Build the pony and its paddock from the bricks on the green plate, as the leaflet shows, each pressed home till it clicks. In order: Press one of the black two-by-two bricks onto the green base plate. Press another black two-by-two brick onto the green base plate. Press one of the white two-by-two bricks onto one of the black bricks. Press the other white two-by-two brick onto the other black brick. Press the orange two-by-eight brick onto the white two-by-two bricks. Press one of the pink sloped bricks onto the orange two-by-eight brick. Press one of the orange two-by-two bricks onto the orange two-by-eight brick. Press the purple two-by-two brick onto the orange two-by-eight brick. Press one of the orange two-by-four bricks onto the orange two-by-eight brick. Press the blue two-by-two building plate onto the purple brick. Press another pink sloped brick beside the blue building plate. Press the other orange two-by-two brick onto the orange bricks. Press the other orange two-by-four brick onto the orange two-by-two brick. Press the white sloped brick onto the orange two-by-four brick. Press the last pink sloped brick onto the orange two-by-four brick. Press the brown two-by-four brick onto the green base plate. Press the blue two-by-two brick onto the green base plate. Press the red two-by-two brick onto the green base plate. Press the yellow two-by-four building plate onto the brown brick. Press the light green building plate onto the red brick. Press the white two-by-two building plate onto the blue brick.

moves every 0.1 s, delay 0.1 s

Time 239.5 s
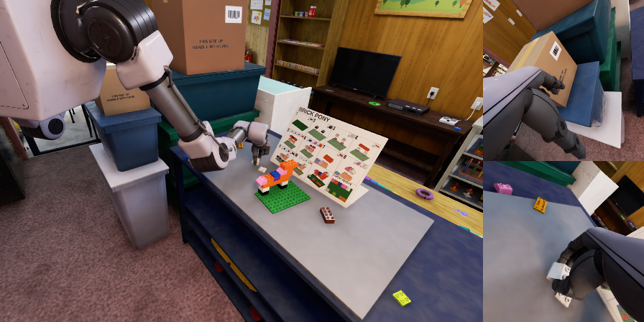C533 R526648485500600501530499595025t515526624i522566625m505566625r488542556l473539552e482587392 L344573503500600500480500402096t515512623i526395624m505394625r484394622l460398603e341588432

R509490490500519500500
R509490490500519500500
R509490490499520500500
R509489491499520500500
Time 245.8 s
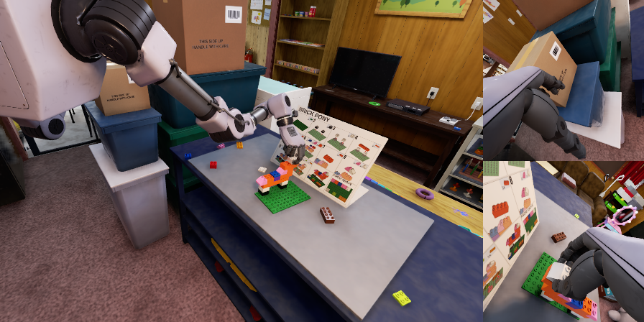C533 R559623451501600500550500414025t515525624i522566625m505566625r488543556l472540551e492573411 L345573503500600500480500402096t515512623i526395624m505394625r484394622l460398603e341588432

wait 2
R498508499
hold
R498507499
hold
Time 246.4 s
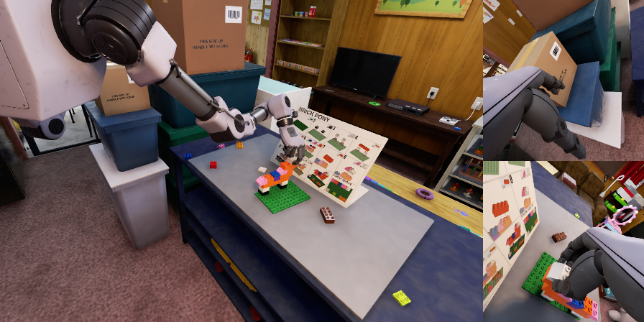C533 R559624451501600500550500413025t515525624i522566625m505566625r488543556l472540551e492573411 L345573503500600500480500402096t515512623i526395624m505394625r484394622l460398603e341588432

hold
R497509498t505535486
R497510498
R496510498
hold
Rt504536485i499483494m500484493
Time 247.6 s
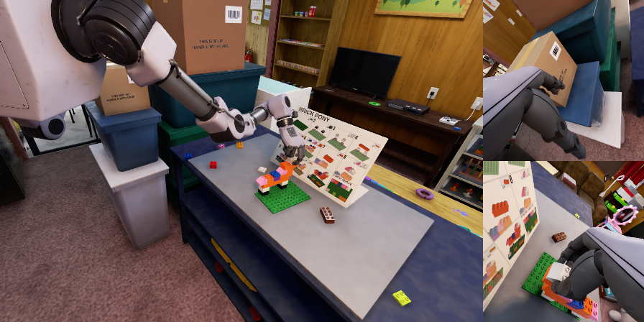C533 R559624451501600500550499414029t515523624i522567625m505567625r488543556l472540551e492573410 L344573503500600500480500402096t515512623i526395624m505394625r484394622l460398603e341589432

R500500500t500500499i500501500
R500499500t500498500i500503500m500503499
R500496500t500494500i501507500m500507499r500499503l500499502
R500492500t500492500i501510500m500510500r500498506l500499504
R500485500t500492500i501511500m500511500r500497507l500499504
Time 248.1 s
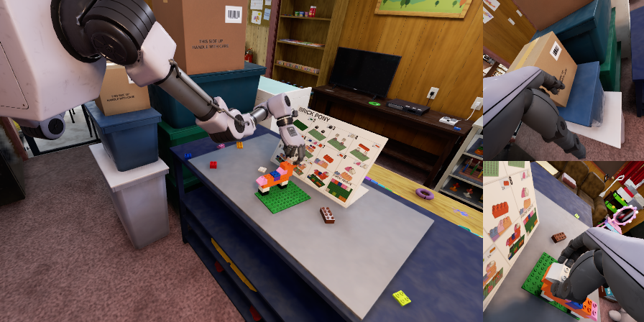C533 R559623451501600500550500414038t515519624i523572625m505572624r488542557l472540552e492573410 L344573503500600500480500402096t515512623i526395624m505394625r484394622l460398603e341588432

R500480500t500492500i501510500m500510501r500499506l500499505
R501478500i500505500m500506500r500500504l500499504
R501481500500500501500t500498500m500502500l500499504
R500488500
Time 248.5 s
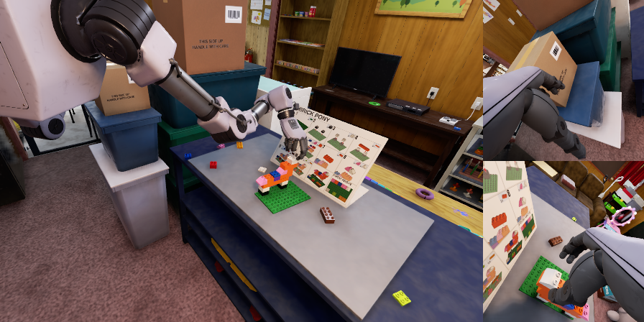C533 R559615451501600500550500414058t515510624i524583625m505583625r489540565l473538558e494572409 L344573503500600500480500402096t515512623i526395624m505394625r484394622l460398603e341588432

Rr500500501
hold
hold
B501500501
B507499510
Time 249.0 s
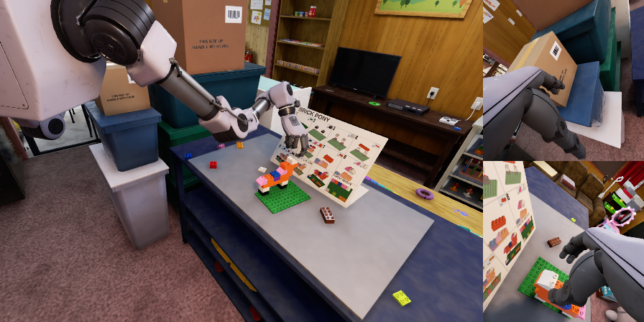C533 R559613451500600500550500414058t515510624i524583625m505583625r489540566l473538559e495572409 L344573503500600500480500402096t515512623i526395624m505394625r484394622l460398603e341588432

B519497527
B531496545
B539496557
R500500502 B539496558
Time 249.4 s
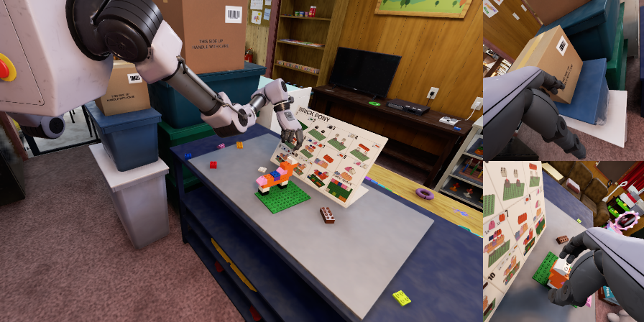C533 R555613469500600500556500417057t515511624i524583625m505583625r489540566l473538559e494572423 L338573506500600500487500401096t515512623i526395624m505394625r484394622l460398603e339589435

B533496548
B522497532
B509498514
hold
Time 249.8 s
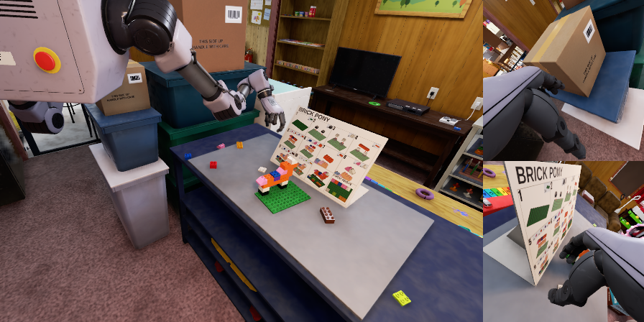C533 R544613507500600500567500426057t515511624i524583625m505583625r489540566l473538559e490571452 L323573512500600500502500400096t515512623i526395624m505394625r484394622l460398603e335588441

hold
hold
hold
hold
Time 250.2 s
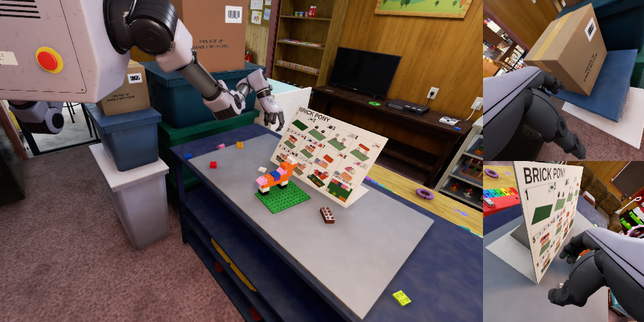C533 R544613507500600500568500426057t515511624i524583625m505583625r489540566l473538559e490572452 L323573511500600500502500400096t515512623i526395624m505394625r484394622l460398603e335588441

hold
R497502502500498500500
R493504503500495500500
R488507505500491500500
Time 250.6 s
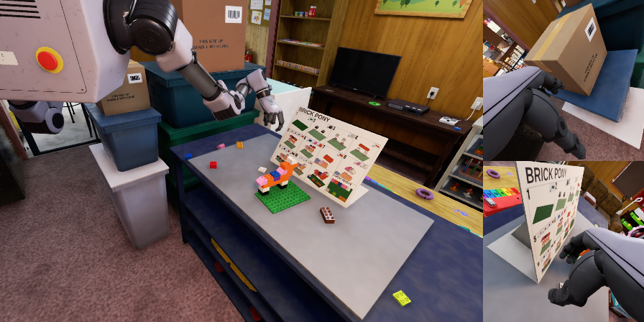C533 R543613507500600500569500428057t515511624i524583625m505583625r489540566l473538559e490572452 L323573511500600500502500400096t515512623i526395624m505394625r484394622l460398603e335588441

R484509507500488500500
R480512510500485500500
R477514511500482500500
R476515511500481500500
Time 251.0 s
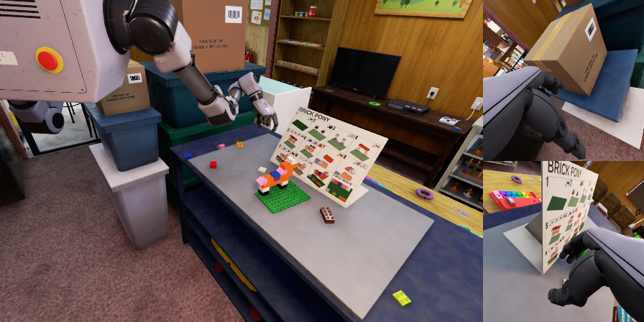C533 R535617510500600500582500442057t515511624i524583625m505583625r489540566l473538559e486576449 L323573511500600500502500400096t515512623i526395624m505394625r484394622l460398603e335588441

R476515511500482500500
R476514512500482500500
R476514513500481500500
R476515511500481500500
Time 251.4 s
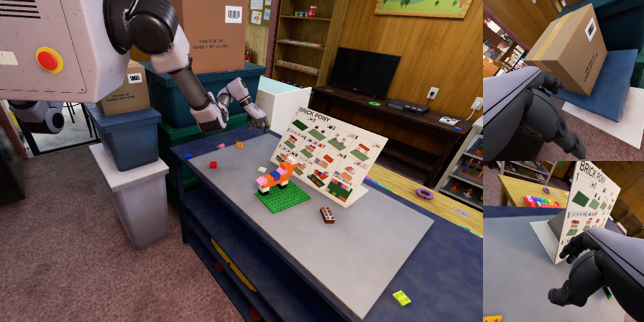C533 R525624515500600500594500467057t515511624i524583625m505583625r489540566l473538559e478582446 L323573511500600500502500400096t515512623i526395624m505394625r484394622l460398603e335588441

R476515511501481500500
R476515511501482500500
R476515512500481501500
R475515512500481501500
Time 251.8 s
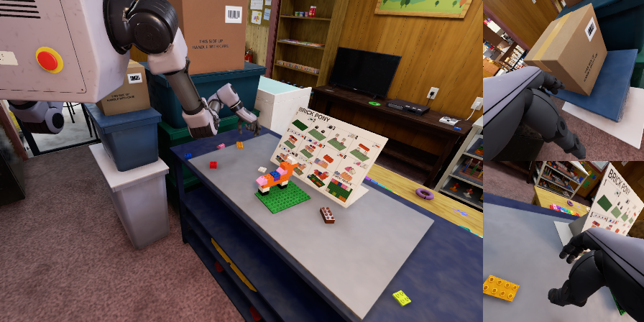C533 R515630520500600500600500494057t515511624i524583625m505583625r489540566l473538559e471586442 L323573511500600500502500400096t515512623i526395624m505394625r484394622l460398603e335588441

R476514512501481500500
R475515512501481500500
R476515512500481500500
R476514511500482500500
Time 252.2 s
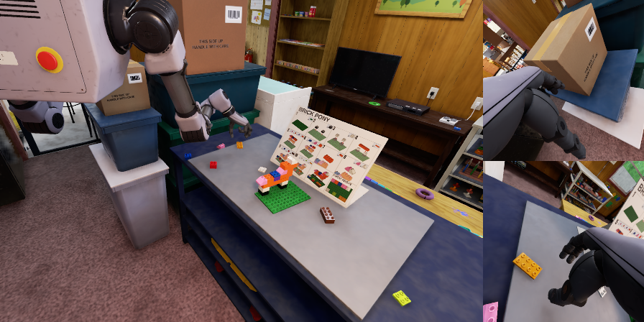C533 R504636525500600500598500522057t515511624i524583625m505583625r489540566l473538559e464589439 L323573511500600500502500400096t515512623i526395624m505394625r484394622l460398603e335588441

R476514511500482500500
R475515511501481500500
R476515512501481500500
R477515512500482500500
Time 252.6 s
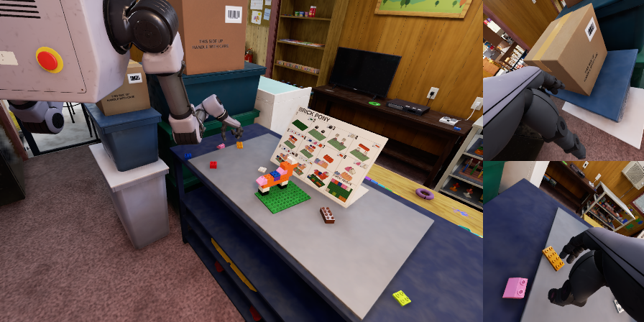C533 R494642529501600500588500548057t515511624i524583625m505583625r489540566l473538559e458591437 L323573511500600500502500400096t515512623i526395624m505394625r484394622l460398603e335588441

R477514511500482501500
R480511510501484501500
R484510507500488500500
R488507506500492500500
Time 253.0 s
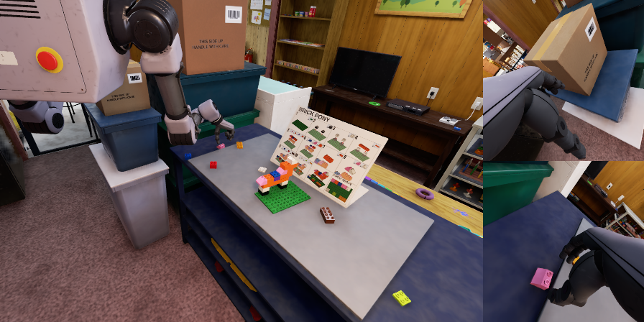C533 R485648533500600500573500568057t515511624i524583625m505583625r489540566l473538559e454591436 L323573511500600500502500400096t515512623i526395624m505394625r484394622l460398603e335588441

R492504504500494500500
hold
hold
R500500501
